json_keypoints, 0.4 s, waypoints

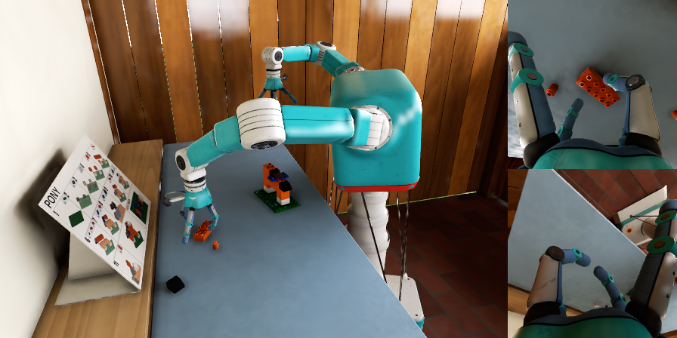R 396 -345 199, 1 0 -100, -29 96 0, 11, tips 0 -13 111, 96 0 108, 0 12 111, -92 0 112. L 504 363 43, 1 0 -100, 99 -10 1, 46, tips 0 30 123, 96 0 109, 0 -30 123, -92 0 112. Base. Camera 126 1216 651, 21 -88 -43, -98 -21 -5
{"right": {"points": [395.7, -344.6, 319.3, 400.9, -360.0, 199.4, 391.8, -330.0, 199.2], "thumb": [0.0, -12.5, 111.1], "index": [96.0, 0.0, 108.4], "middle": [0.0, 12.3, 110.7], "ring": [-91.7, 0.0, 112.4]}, "left": {"points": [502.8, 363.2, 162.5, 536.4, 359.8, 42.8, 470.7, 366.7, 42.3], "thumb": [0.0, 29.7, 123.0], "index": [95.8, 0.0, 109.0], "middle": [0.0, -29.7, 123.3], "ring": [-92.1, 0.0, 112.3]}, "base": [0.0, 0.0, 0.000]}

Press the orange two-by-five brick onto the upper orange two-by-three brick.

{"right": {"points": [395.4, -344.6, 319.4, 400.7, -360.2, 199.5, 391.5, -329.9, 199.4], "index": [96.3, 0.0, 108.2], "middle": [0.0, 12.5, 110.9], "ring": [-95.2, 0.0, 109.1]}, "left": {"points": [503.1, 362.8, 140.1, 536.5, 359.4, 20.3, 471.0, 366.2, 19.9], "thumb": [0.0, 29.3, 123.6], "index": [96.7, 0.0, 108.6], "middle": [0.0, -30.1, 123.4], "ring": [-96.2, 0.0, 108.3]}}
